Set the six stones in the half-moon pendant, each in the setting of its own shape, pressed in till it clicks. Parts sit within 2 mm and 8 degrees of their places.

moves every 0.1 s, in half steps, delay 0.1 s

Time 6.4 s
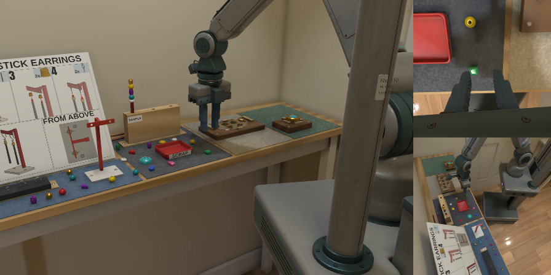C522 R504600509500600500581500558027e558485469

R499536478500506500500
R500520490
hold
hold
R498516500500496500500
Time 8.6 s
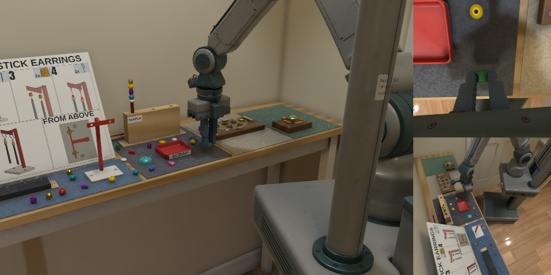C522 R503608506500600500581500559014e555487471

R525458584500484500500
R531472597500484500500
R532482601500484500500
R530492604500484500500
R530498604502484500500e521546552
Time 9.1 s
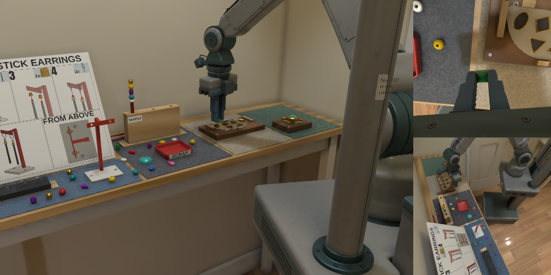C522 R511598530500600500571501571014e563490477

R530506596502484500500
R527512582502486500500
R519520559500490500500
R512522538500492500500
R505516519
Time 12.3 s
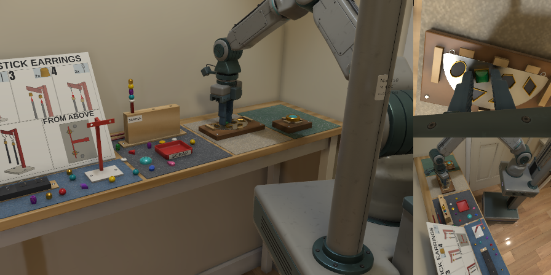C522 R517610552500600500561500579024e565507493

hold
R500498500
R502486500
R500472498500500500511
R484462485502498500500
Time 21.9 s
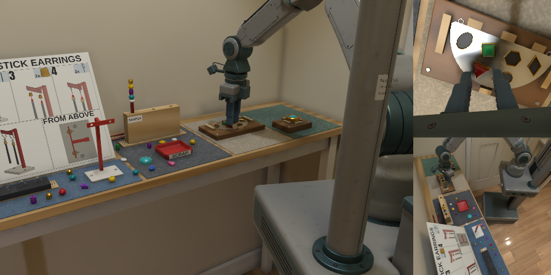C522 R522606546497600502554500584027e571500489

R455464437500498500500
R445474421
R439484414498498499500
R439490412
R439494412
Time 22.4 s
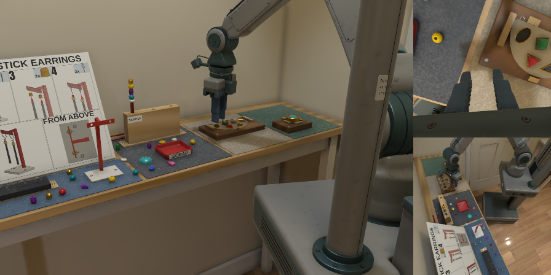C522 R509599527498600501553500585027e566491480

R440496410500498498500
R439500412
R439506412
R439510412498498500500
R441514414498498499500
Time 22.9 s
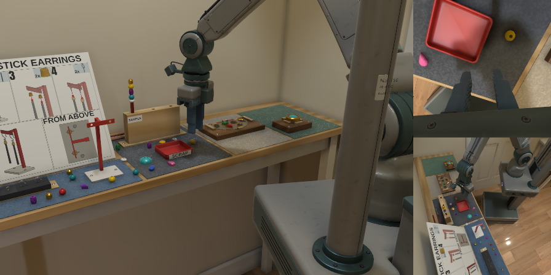C522 R494598506499600501552500586027e556487471

R445520421e460508487
R452524432
R467528453
R480530470498498500500
R493520487
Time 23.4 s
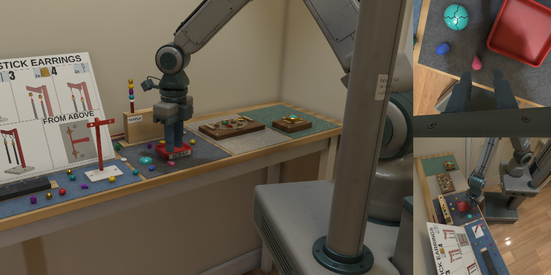C522 R481604488500600501551500586027e545489467

R499506496500500500500
hold
hold
R499516502
R499530502
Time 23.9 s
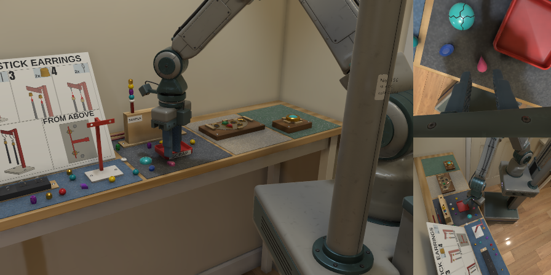C522 R480606486500600500551500586027e544490467

R498534500500502500500
R500526500
R502516500500500500500
R500506500500500500473
hold
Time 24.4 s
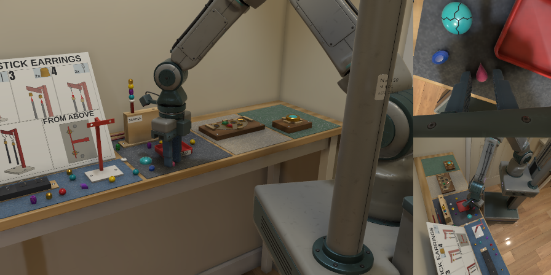C522 R480614486500600500551500586026e541493469

hold
hold
R500498500
R500486500
R502472501500496500500
R512458516500484500500
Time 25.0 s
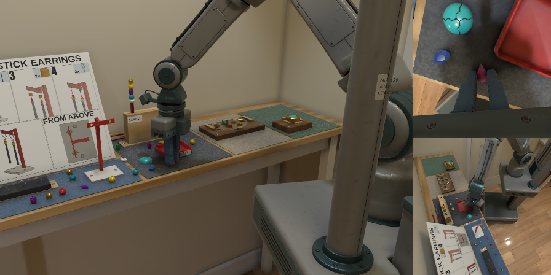C522 R479612486500600500551500586013e541493469

R524454531500470500500
R540456554500458500500
R553464571500452500500
R560474582500448500500
R562480583500448500500
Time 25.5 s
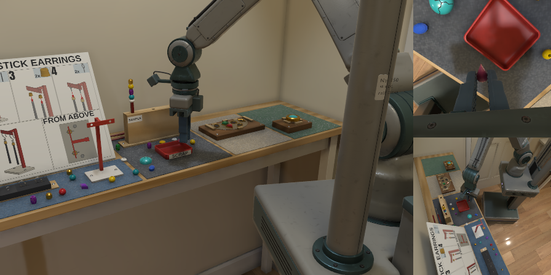C522 R489601499499600500520500598013e553489472

R562486581500448498500
R562490583501446498500
R562494583502446500500
R562496583502448500500
R562498583500448500500
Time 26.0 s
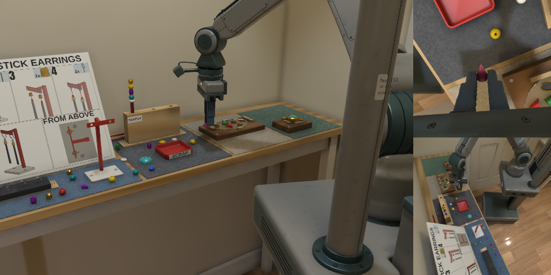C522 R506598520500600500472500596013e568492481

R560500584500446500500e555534540
R562504583500446500500
R562506583502448500500
R556510577502452500500
R550514566502458500500
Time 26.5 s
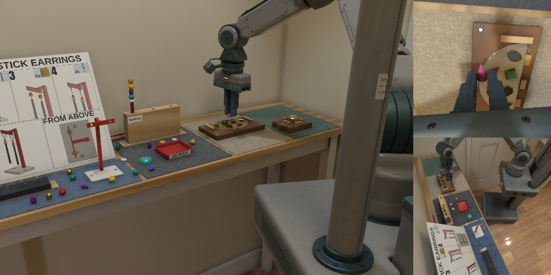C522 R522598542500600500430500572013e581501490

R537518550500466500500
R525518533500476500500
R512512516502488500500
R503504503502496500500
hold
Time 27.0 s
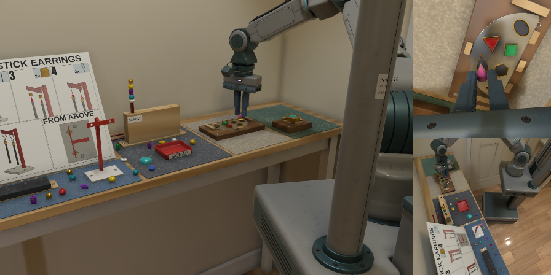C522 R529602552500600500416500554013e587508496

hold
R499516502
R499532502
R499534502
R500526500
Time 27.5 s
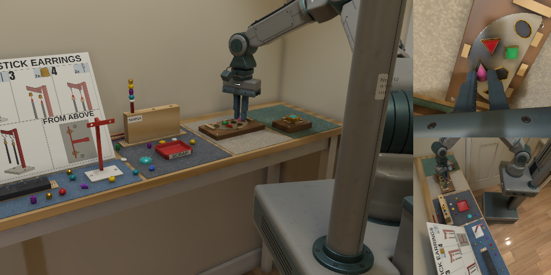C522 R529607552500600500416500554013e586510497

R500518498
R500518500
R500518500
R500522500
R500524500
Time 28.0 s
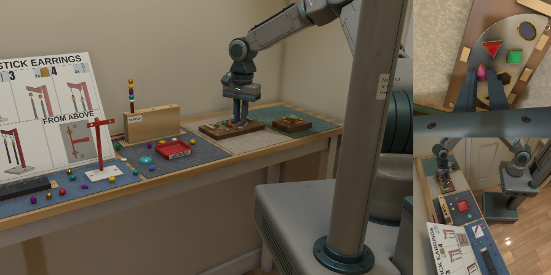C522 R529609552500600500416500554013e586511498

R500520502
R500508502
R500496502
R500494502
R498494500500500502500
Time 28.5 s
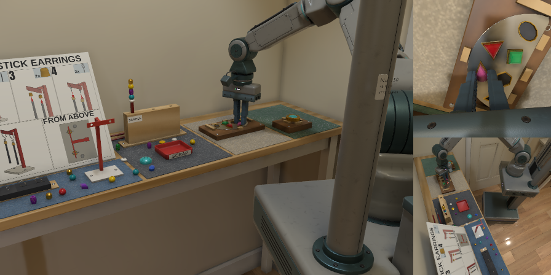C522 R529609552501600500416501554013e585511497

hold
hold
R500500502
R500502500
R500504500
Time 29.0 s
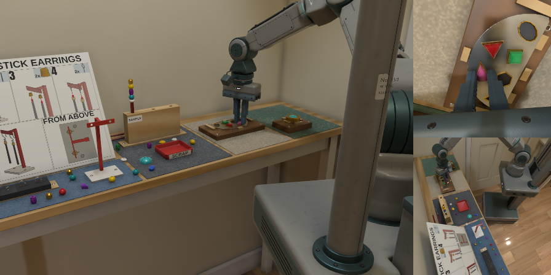C522 R529609552500600500416500554013e586511497

R500504500500500500510
R500502500500500500505
R500502500
hold
R500498500
R500486500
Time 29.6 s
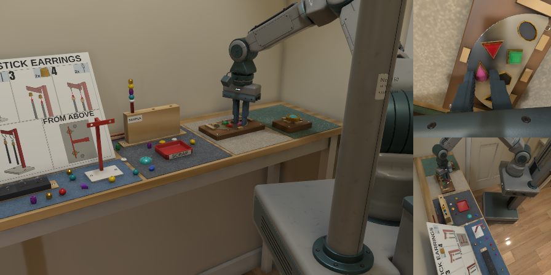C522 R529609552500600500416500554018e586511497

R497472497500504500509
R485464483500522500500
R468464463500542500500e482466478
R450468442500560500500
R441476428498570500500
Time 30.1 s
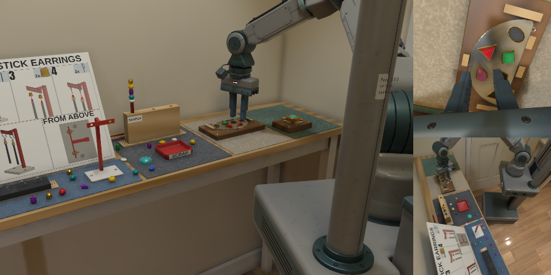C522 R526603548500600500425500566027e584506494

R433482422498574500500
R431488421498576500500
R432492420500576500500
R433494422500576500500
R433496422498576500500
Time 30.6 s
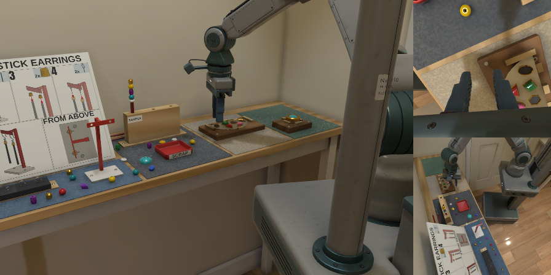C522 R508598528500600500483500599027e570495484

R432498420498576500500
R432500420498576500500
R432502420498576500500
R432506420498576500500e445492462
R432508420500576500500e445496462
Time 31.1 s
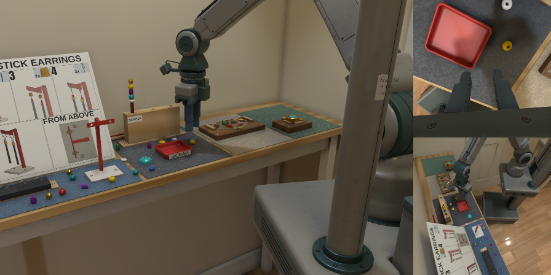C522 R490598507500600500550500586027e554489473

R432510420500576500500e442498459
R433512422498574500500e439502455
R439518429498568500500e443506461
R448522439500562500500
R463526458500550500500
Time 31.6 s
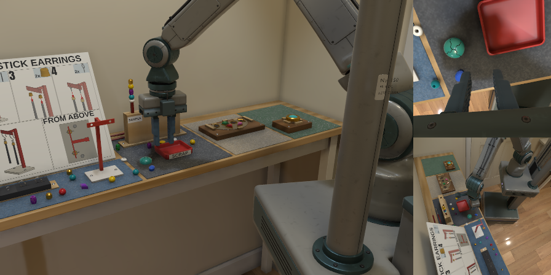C522 R473601487500600500593500536027e538489462

R479526472499534502500
R491518488500518502500
R497506497500506500500
hold
hold
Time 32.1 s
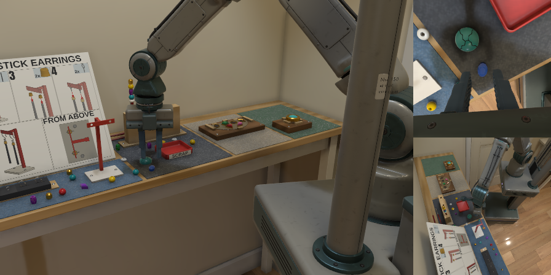C522 R467606481500600500600500509027e531492458

hold
hold
R502514500
R502530500500498500500
R502536500
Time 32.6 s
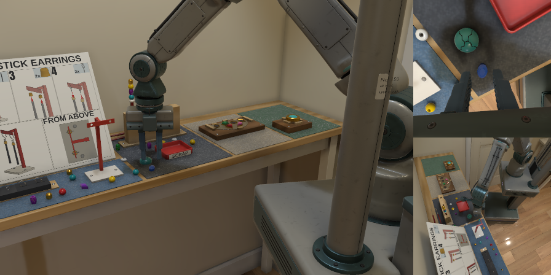C522 R467608480500600500600500510027e531492459

R500528502
R500514502
R500506500
hold
hold
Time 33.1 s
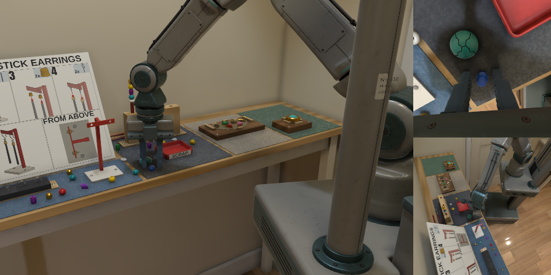C522 R467613481500600500599500510027e529495460

R500500502500500500473
hold
hold
hold
R500496500
R500486500
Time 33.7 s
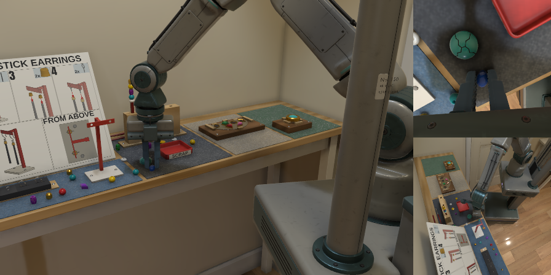C522 R467613481500600500599500510014e529495460

R502472501
R510458514500498500500
R520452532500496500500
R535456555500494500500
R547464573500492500500
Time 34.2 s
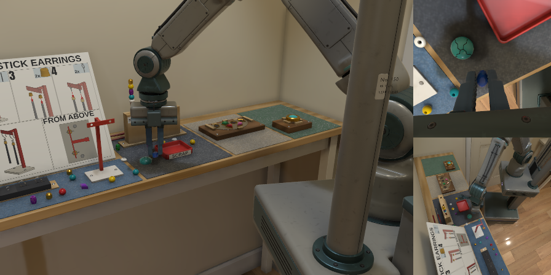C522 R470604485500600500599500512014e533491460

R552474584500492500500
R553480588500492500500
R553486588500492500500
R555490587500494500500
R555492587502494500500
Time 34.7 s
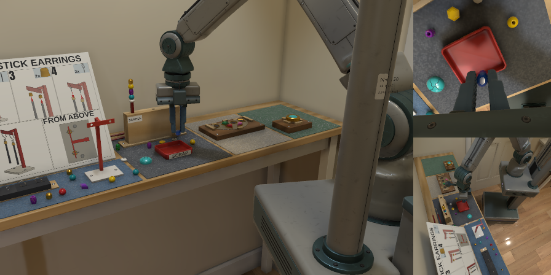C522 R484598507500600499598501520014e544489467

R553494588502492500500
R554498585500492500500
R555502587500492500500
R555504587502492500500e532528544
R553506586502494500500
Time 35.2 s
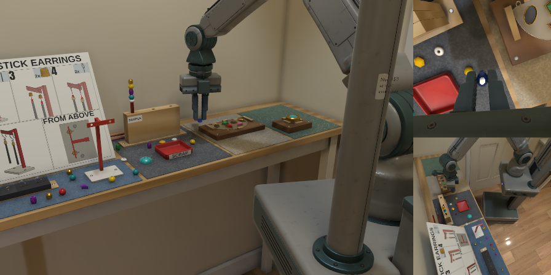C522 R498598530500600500596500526014e552493477

R549510579500494500500
R542512570500494500500
R534518551
R521518534502498500500
R510512516502498500500
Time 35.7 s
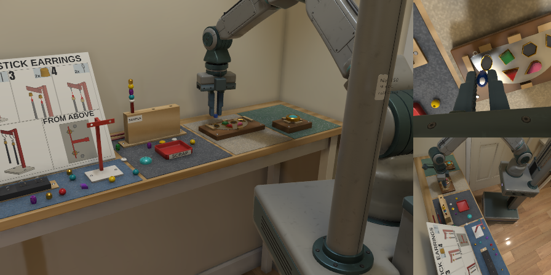C522 R509601547500600499595500531014e558501487

hold
R500500500
hold
R500502500
R500516500
R500532500
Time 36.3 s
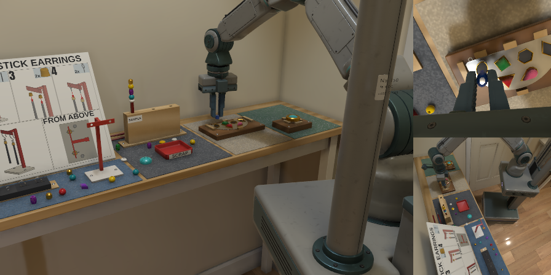C522 R510603549500600500595500531014e558503488

R500532498
R500524498
R500518500
R500518500
R500518500
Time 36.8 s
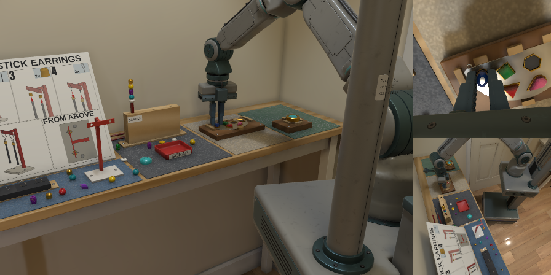C522 R510609549500600500595500532014e557506490

R500522500
hold
hold
R500508502
R500496500
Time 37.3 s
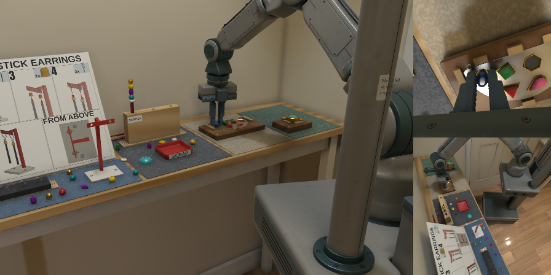C522 R510609549500600501595500531014e557506490

R500494500
hold
hold
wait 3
R500496500
R500494500
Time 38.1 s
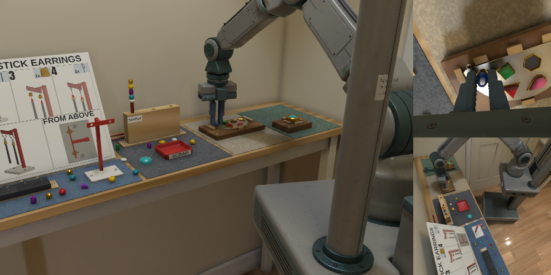C522 R510609549500600500595500531014e557505489

hold
hold
hold
R502502500
R502504500500502500500
R500506500
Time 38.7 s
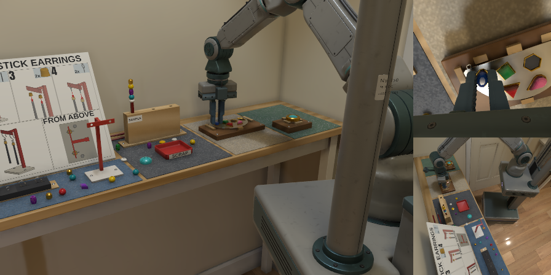C522 R510608549500600500595500531014e557505489

R500506500500502500510
R500504500500500500505
hold
hold
R500498500
R502486500
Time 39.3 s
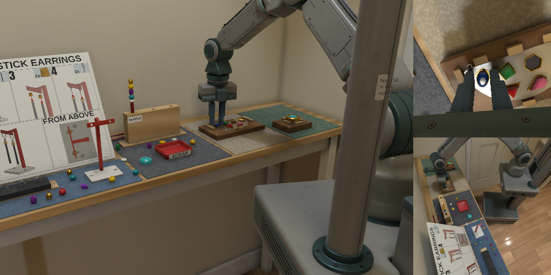C522 R510609549500600500595500531019e557506489

R498472499500500500511
R485460489504502501500
R463456476509506504500
R440462459514506505500
R425472447516508506500
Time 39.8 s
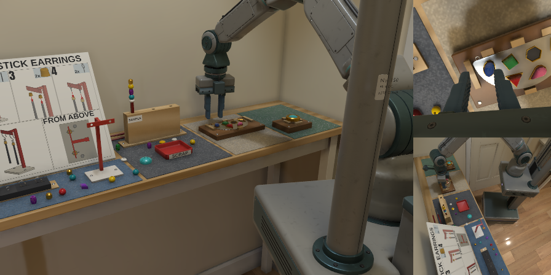C522 R507602547499600504596500529030e557501485

R416486443518508506500
R413494441518508506500
R413504441518508506500
R417510440516508506500
R425520447516506506500
